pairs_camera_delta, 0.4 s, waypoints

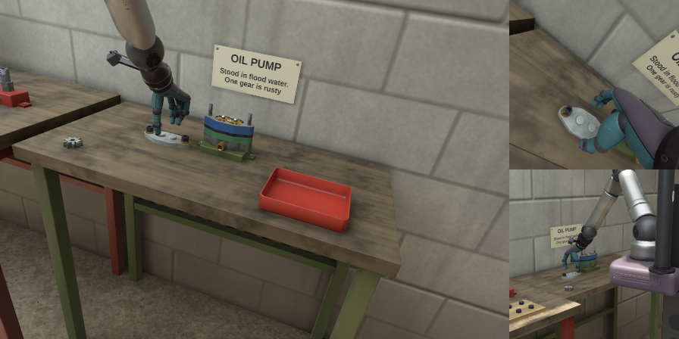R -234 -119 873, -14 87 48, 30 -42 86, 72, tips 15 4 125, 23 89 125, 6 92 125, -10 40 65, -22 39 59. Base. Camera 389, 14 -87 -47

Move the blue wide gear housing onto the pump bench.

position x=+51 y=-71 z=-44 rotation rx=+0.0 ry=-0.1 rz=+0.0 grip=-1 thumb thumb_x=+0 thumb_y=+0 thumb_z=+0 middle middle_x=+0 middle_y=-2 middle_z=+0 ring ring_x=+0 ring_y=+0 ring_z=+0 little little_x=+1 little_y=+0 little_z=-1 | base forward=+0 left=+0 turn_left=+0.0
